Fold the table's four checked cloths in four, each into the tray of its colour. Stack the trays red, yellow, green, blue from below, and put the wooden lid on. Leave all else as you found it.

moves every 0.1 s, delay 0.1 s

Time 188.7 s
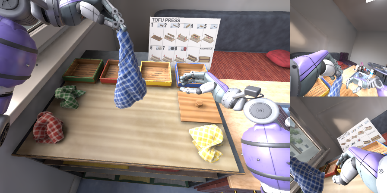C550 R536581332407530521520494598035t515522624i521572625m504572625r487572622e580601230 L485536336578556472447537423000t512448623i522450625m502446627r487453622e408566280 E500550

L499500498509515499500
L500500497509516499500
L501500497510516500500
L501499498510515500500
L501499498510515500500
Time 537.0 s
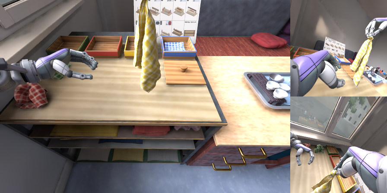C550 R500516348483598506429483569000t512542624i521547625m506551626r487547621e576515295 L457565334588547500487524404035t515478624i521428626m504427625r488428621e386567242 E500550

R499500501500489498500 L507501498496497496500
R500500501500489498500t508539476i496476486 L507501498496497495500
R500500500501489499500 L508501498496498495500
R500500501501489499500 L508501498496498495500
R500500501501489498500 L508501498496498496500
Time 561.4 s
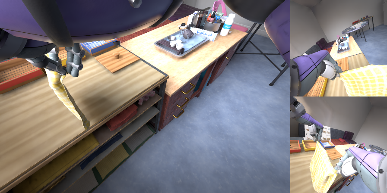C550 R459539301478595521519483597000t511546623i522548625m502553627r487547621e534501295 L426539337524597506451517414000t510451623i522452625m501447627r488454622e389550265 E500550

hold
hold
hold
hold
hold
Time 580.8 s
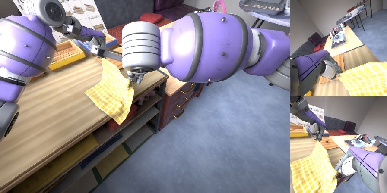C550 R488574332475596509521496598000t510551621i521545624m501555628r487547621e571532297 L457574366508600501447505415000t510451622i522452625m501446627r488454622e414560285 E500550

R487480487502499499500e486485504 L487480488501499499500
R488481487502500499500e486486503 L487480488502500499500
R488480487 L487479488502500499500
R487479487502500500500 L486479488502500498500
R487481488502500500500 L486480488
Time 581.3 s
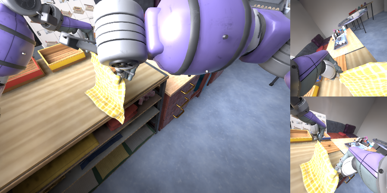C550 R482564325476596513520492598000t510551621i521545624m501555628r487547621e564526299 L450564360510599504448509415000t510451622i522452625m501447627r488454622e407558281 E500550

R487481488502500500500e485481501 L485480488501500499500
R487480487502501499500e484471499 L486480488502500499500e487492493
R487481486502501499500e483467497 L485481487502500499500e491494494
R486481486502500500500e483467495 L485480487502500499500e488492491
R486484486502500500500e483471494 L485484487501500499500
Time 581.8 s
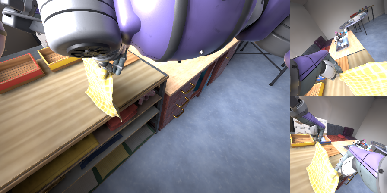C550 R475554319477596517521488597000t510551621i521545624m501555628r487547621e555514299 L443554353512599507449513415000t510451622i522452625m501447627r488454622e401555277 E500550

R485484486e481471492 L484483487501500499500
R484485485501500500500e481477493 L483484486501500499500
R484486485501500500500 L483486485501500499500
R484486484501500500500 L483486485502500499500
R484487484501500500500e480482491 L483487485
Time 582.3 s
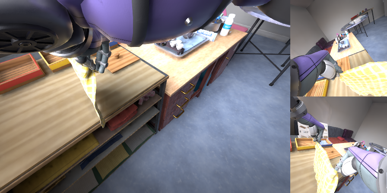C550 R467546312477595520522485596000t510551621i521545624m501555628r487547621e546502296 L435546346513599510449515415000t510451622i522452625m501447627r488454622e395552272 E500550

R486489486501500500500e483481490 L485490487
R490492490e488484491 L489493490500500499500
R495496495500500500500 L494496495
hold
hold
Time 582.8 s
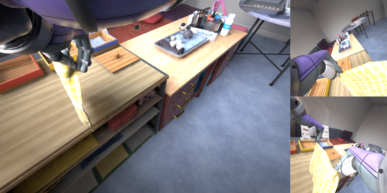C550 R461541306478595521522484596000t510551621i521545624m501555628r487547621e538495293 L429541341515598511449517416000t510451622i522452625m501447627r488454622e391551268 E500550

hold
hold
R499505499500501500500e498498499 L500505501
R499511500500502500500e496497498 L500511501
R499516500500503500500 L499517501
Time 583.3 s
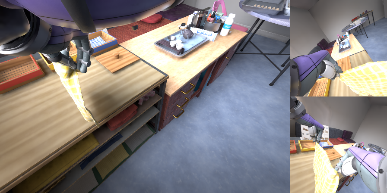C550 R461542306478595521523484596000t510551621i521545624m501555628r487547621e538495292 L429542341515598511449517416000t510451622i522452625m501447627r488454622e391551267 E500550

R500518501500503500500 L500519501
R504518504498502501500 L505518505498500501500
R509516509496500501500 L510516510496500502500
R515514515495499501500 L515513515496500503500
R518512517495498501500 L517512517496500503500
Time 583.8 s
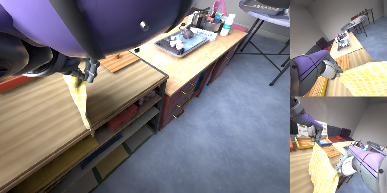C550 R462550308478596520527486595000t510551621i521545624m501555628r487547621e538498294 L431550342514599508449514415000t510451622i522452625m501447627r488454622e392554267 E500550

R518512517496498501500 L517512517496500503500
R517513516496499501500 L516512516497500502500
R516514515496499501500e522508503 L515512514498500502500
R515513514497499501500 L514513514498500501500
R515513514497499501500 L515513514497500501500
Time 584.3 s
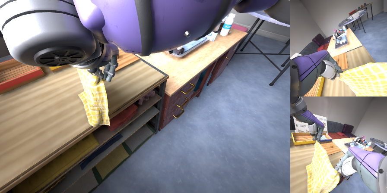C550 R471557316477596513525493597000t510551621i521545624m501555628r487547621e550503297 L439557350509600502449507414000t510451622i522452625m501447627r488454622e399555275 E500550

R515514514497499501500 L514513514498500502500
R515515514497499501500 L514513514498501502500
R515515514497499501500 L514513514498501502500
R515514514 L514512513498500501500
R515515514 L514512513
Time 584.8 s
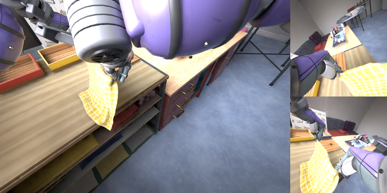C550 R477563322475597508523498597000t510551621i521545624m501555628r487547621e559508297 L446563356507600498448502415000t510451622i522452625m501447627r488454622e406555281 E500550

R514514513 L514513513
R515515513499500500500 L513512514
R514515513e514508499 L513512513
R515515514e514506498 L513512513
R515516513 L513512513
